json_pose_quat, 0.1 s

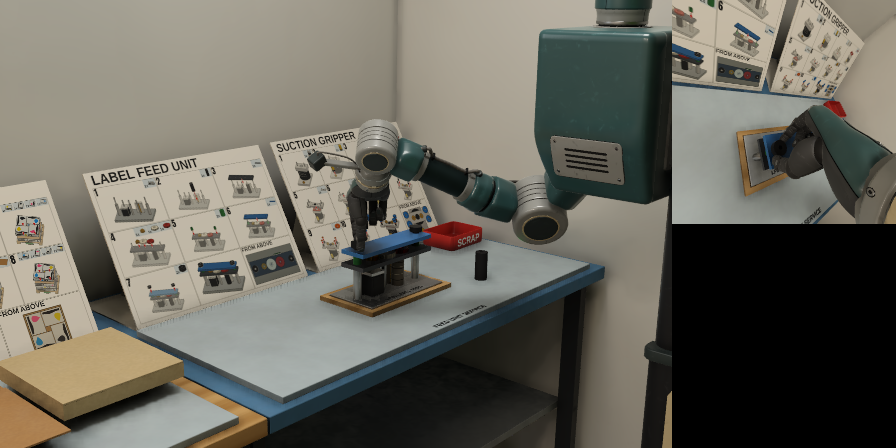R 545 -9 136, 1 1 -100, 76 -65 0, 12, tips 14 27 125, 15 65 126, 6 43 74, -10 40 66, -21 39 60. Base. Camera -529 1175 597, 67 -70 -26, -72 -69 0
{"arm": {"position": [0.545, -0.009, 0.136], "rotation": [0.001, -0.907, -0.421, -0.004], "gripper": 0.012, "thumb": [0.014, 0.027, 0.125], "index": [0.015, 0.065, 0.126], "middle": [0.006, 0.043, 0.074], "ring": [-0.010, 0.040, 0.066], "little": [-0.021, 0.039, 0.060]}, "base": [0.000, 0.000, 0.000]}

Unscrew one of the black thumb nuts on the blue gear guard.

{"arm": {"position": [0.545, -0.008, 0.136], "rotation": [-0.003, -0.876, -0.481, -0.004], "gripper": 0.000, "thumb": [0.016, 0.041, 0.121], "index": [0.017, 0.053, 0.122], "middle": [0.006, 0.043, 0.071], "ring": [-0.010, 0.040, 0.063], "little": [-0.021, 0.039, 0.057]}}
